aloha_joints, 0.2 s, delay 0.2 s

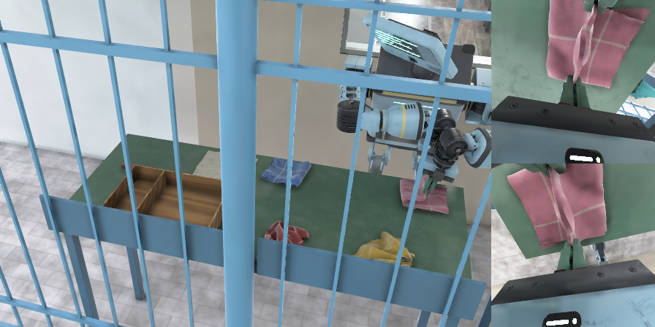R joints 126 0 -86 100 93 -97 98, 395 70 72, 5 -7 -100, 3 -100 7, 3. L joints 114 28 -72 101 90 -94 -108, 506 72 75, 0 -20 -98, -2 98 -20, 3. Torso joints 341. Base. Camera 2028 -111 1170, -78 -24 -58, -29 96 0
[1.987, 0.495, -1.261, 1.759, 1.563, -1.638, -1.877, 0.03, 2.199, 0.004, -1.504, 1.739, 1.622, -1.696, 1.707, 0.02, 0.341, 0.000, 0.000, 0.000]

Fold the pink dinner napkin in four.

[1.943, 0.572, -1.282, 1.796, 1.540, -1.597, -1.923, 0.00, 2.160, -0.063, -1.544, 1.672, 1.573, -1.664, 1.705, 0.00, 0.341, 0.000, 0.000, 0.000]
